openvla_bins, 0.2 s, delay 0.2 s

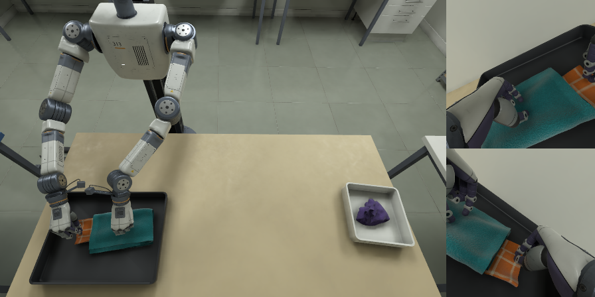R -580 336 911, 17 73 66, 18 64 -75, 0, tips 14 38 125, 18 50 125, 6 44 73, -9 41 64, -22 39 58. L -413 318 919, -19 58 79, -16 -81 56, 10, tips 15 -30 124, 15 -66 126, 7 -43 73, -9 -40 65, -22 -39 58. Base. Camera 992, 2 -54 -84

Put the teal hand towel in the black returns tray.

127 128 128 137 129 131 0 128 122 128 127 135 129 128 128 128 128 128 129 128 128 129 128 128 128 128 128 128 44 128 132 128 128 125 128 128 128 129 127 128 129 128 128 128 128 128 128
